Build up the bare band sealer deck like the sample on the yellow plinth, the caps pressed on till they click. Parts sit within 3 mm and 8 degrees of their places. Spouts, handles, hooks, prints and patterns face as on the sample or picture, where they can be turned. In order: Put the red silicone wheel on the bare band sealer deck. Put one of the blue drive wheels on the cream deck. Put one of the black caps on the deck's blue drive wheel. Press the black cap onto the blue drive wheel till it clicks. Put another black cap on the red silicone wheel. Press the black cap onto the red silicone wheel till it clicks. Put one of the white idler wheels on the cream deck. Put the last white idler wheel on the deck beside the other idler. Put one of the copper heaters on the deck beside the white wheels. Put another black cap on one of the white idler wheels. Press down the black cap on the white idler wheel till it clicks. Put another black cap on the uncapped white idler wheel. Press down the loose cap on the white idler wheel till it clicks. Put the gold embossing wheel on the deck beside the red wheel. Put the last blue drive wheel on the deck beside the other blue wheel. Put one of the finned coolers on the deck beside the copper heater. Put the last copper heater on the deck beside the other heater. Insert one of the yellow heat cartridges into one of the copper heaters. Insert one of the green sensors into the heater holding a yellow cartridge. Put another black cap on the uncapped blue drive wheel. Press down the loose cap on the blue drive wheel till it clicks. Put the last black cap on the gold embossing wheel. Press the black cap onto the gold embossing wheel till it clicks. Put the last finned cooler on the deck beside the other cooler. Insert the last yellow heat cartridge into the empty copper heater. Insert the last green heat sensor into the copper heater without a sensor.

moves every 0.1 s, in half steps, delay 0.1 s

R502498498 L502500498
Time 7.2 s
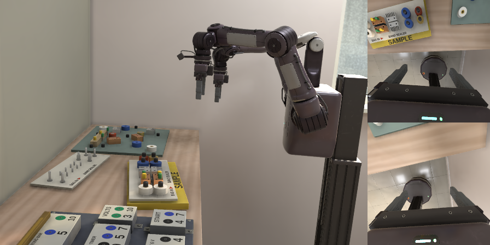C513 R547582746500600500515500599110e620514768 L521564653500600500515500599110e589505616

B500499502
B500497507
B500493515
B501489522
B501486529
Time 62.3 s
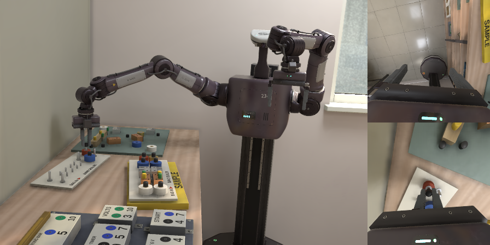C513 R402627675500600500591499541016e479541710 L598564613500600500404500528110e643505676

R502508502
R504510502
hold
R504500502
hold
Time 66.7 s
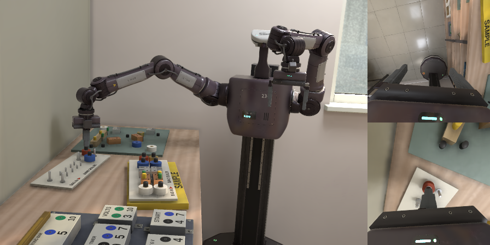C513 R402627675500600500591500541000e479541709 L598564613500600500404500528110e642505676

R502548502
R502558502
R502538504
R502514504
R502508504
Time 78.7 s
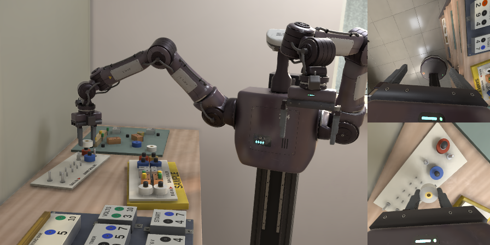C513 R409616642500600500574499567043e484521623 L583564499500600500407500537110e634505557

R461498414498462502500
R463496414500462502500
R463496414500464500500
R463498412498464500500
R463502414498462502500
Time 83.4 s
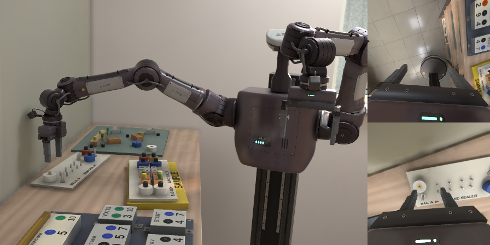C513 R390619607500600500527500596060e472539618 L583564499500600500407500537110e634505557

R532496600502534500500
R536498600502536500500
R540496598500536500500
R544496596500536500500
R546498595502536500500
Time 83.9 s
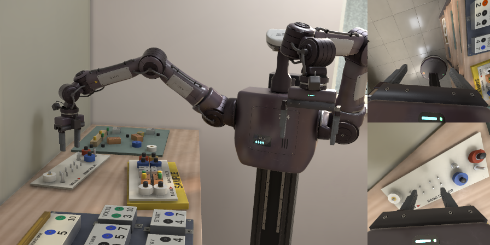C513 R398618634500600500557500582060e477529624 L583564499500600500407500537110e634505557

R552498593502536500500
R555498589500536500500
R559498587500536500500
R565498584500536500500
R569498582500534500500
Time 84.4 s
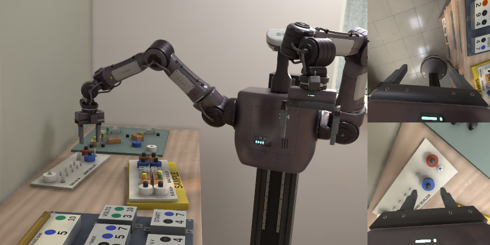C513 R412618659500600500582500558060e482522629 L583564499500600500407500537110e634505557

R571498578502534500500
R575498574502536498500
R578498569500536498500
R582498567500536500500
R586498565500536500500e508492504
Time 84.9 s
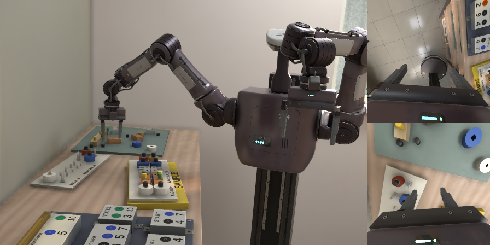C513 R431618680500600500596500527060e488517633 L583564499500600500407500537110e634505557

R588498561500536500500e491506490
R589500555500534500500e479520487
R591504551500534498500e471528488
R591508549500532498500e464536496
R585514543500524500500e460542502
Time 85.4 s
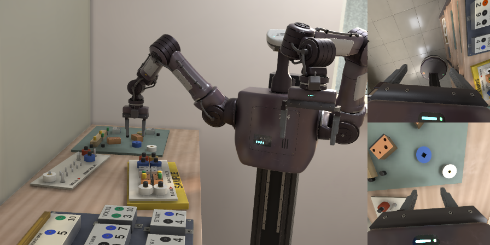C513 R455618696500600500600500493060e485519632 L583564499500600500407500537110e633505557

R574522534500514500500e469538510
R549526521500506500500
R525524511500502500500
R510514503
hold
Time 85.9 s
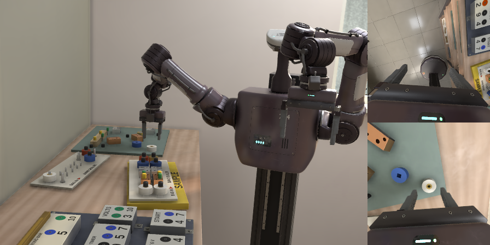C513 R471624704500600500598500480060e478527635 L583564499500600500407500537110e633505557

hold
hold
hold
hold
R500498502
hold
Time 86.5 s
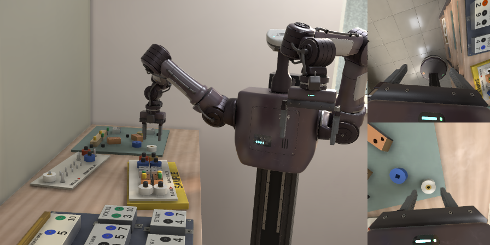C513 R471625704500600500598500480060e478527635 L583564499500600500407500537110e633505557

R500500500
hold
hold
hold
R504510502
R504522502
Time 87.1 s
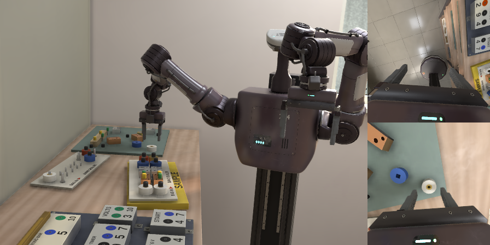C513 R470625704500600500598500480060e478527635 L583564499500600500407500537110e633505557

R504536502
R504544500
R504538500
R502528500
hold
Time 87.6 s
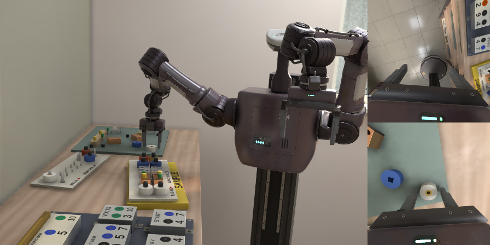C513 R471634704500600500598500480060e476531637 L583564499500600500407500537110e633505557

R502502502
hold
R502500500500500500460
R502500500500500500460
R502498502500500500460
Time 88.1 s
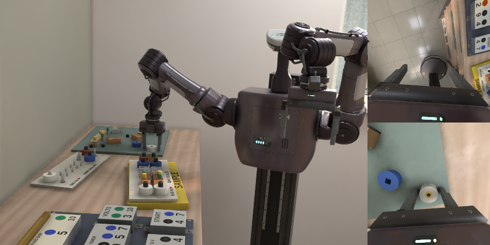C513 R471636704500600500598500480060e475532638 L583564499500600500407500537110e633505557

hold
R504498500500500500460
R502498500500500500490
R502498500500500500490
R502500502500500500490
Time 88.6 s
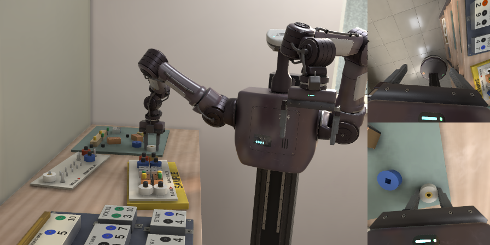C513 R471636704500600500598500480044e475532637 L583564499500600500407500537110e633505557

hold
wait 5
R502486502
R502472502
R502454500
R500442500
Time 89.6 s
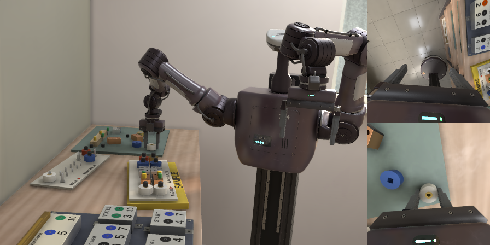C513 R471633704500600500598500480044e476531637 L583564499500600500407500537110e633505557

R484436495500502500500
R463440486500508500500
R434456476500516500500
R414472465500524500500
R405484458500532502500
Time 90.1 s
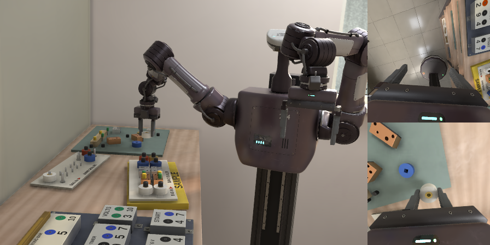C513 R462618701501600500597500474044e481524631 L583564499500600500407500537110e633505557

R407492454500536502500
R413496449500536502500
R415498445500536502500
R416498439500538502500
R420498435500538502500
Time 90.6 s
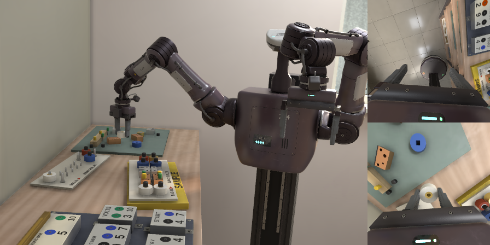C513 R437617687501600500583500444044e484520631 L583564499500600500407500537110e633505557

R426498428500536502500
R431498424500536500500
R437498420500538500500
R441498415498538502500
R449498411500536502500
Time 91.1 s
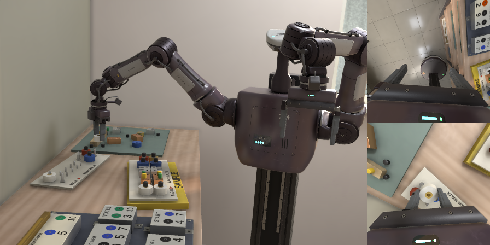C513 R416617666501600501558500419044e484520631 L583564499500600500407500537110e634505557

R456498406500536502500e489512481
R462496402500536502500
R468496402500536500500
R476496399500536500500
R482498399500536502500
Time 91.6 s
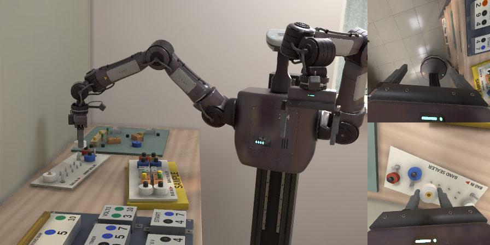C513 R403617640501600501527500404044e482522627 L583564499500600500407500537110e634505557

R488498397498536502500
R492500396498536500500
R498502396500536500500
R502510400500532500500
R505520410500522502500
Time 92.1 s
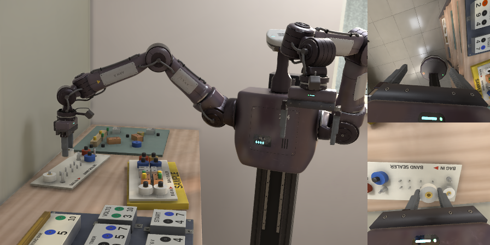C513 R400617611501600500492500400044e481525620 L583564499500600500407500537110e634505557

R508530427500514502500
R505530458
R503526486
R504514500498500500500
hold
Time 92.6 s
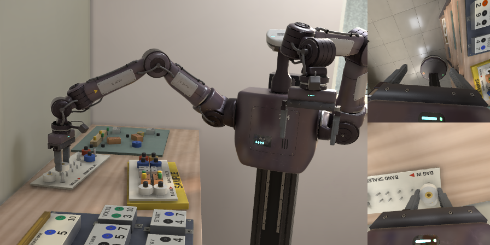C513 R400625594500600501480501402044e479529614 L583564499500600500407500537110e634505557

hold
hold
hold
hold
R502500502
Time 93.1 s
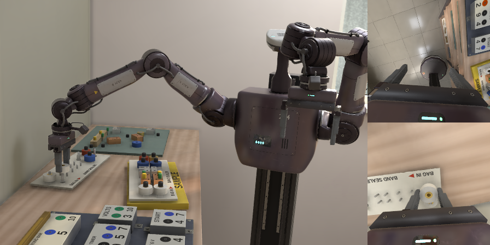C513 R400626594500600500480500402044e479529614 L583564499500600500407500537110e634505557

R502504502
R502506502
R502506502
R504506502
R504506502
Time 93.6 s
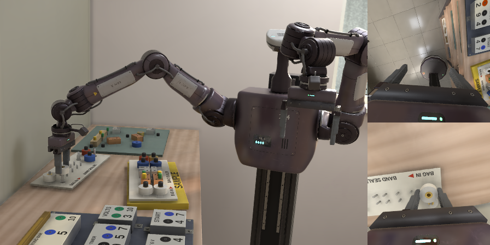C513 R400627595500600500480500402044e479530614 L583564499500600500407500537110e634505557

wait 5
R504496502
hold
R504496502
hold
R504496502
hold
R504504502
